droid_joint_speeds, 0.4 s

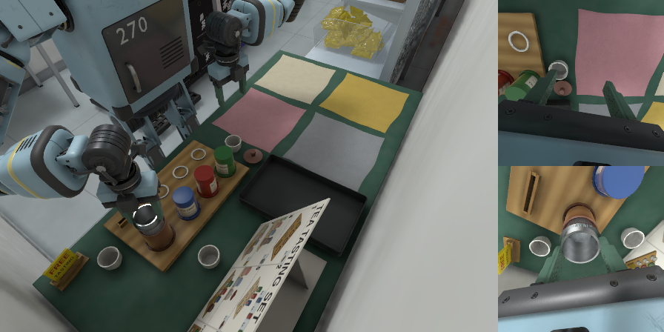R joints 35 58 -35 118 59 -100 87, 370 -349 142, 7 -5 -100, 71 70 1, 56. L joints 71 28 -82 126 68 -100 84, 285 79 164, 1 1 -100, 18 98 1, 75. Torso joints 520. Base. Camera 777 -453 729, -40 48 -78, 80 60 -4

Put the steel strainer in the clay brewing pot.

[-0.04, -0.01, -0.02, -0.02, -0.04, 0.05, -0.01, 0.53, 0.00, 0.00, 0.00, 0.00, 0.00, 0.00, 0.00, 0.32, 0.000, 0.000, 0.000, 0.000]
